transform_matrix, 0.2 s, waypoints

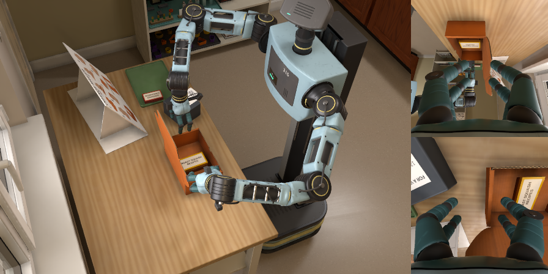R 474 -115 119, 1 1 -100, 0 100 1, 72, tips 18 -44 131, 19 44 131, -19 44 131, -19 -44 131. L 533 233 238, 0 -71 -70, 100 0 0, 35, tips 19 26 131, 19 -26 131, -19 -26 131, -19 26 131. Base. Camera 868 1011 1477, -26 -58 -77, -92 39 1
right matrix: -1.000 0.001 0.010 0.474 0.001 1.000 0.009 -0.115 -0.010 0.009 -1.000 0.119; gripper: 0.072; thumb: 0.018 -0.044 0.131; index: 0.019 0.044 0.131; middle: -0.019 0.044 0.131; ring: -0.019 -0.044 0.131
left matrix: -0.003 1.000 0.001 0.533 0.701 0.003 -0.714 0.233 -0.714 -0.001 -0.701 0.238; gripper: 0.035; thumb: 0.019 0.026 0.131; index: 0.019 -0.026 0.131; middle: -0.019 -0.026 0.131; ring: -0.019 0.026 0.131
base: 0.000 0.000 0.000

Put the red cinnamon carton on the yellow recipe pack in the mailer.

right matrix: -1.000 0.018 0.003 0.472 0.018 1.000 -0.002 -0.202 -0.003 -0.002 -1.000 0.129; gripper: 0.073; thumb: 0.019 -0.045 0.131; index: 0.019 0.045 0.131; middle: -0.019 0.045 0.131
left matrix: -0.003 1.000 0.002 0.533 0.702 0.003 -0.712 0.233 -0.712 -0.001 -0.702 0.238
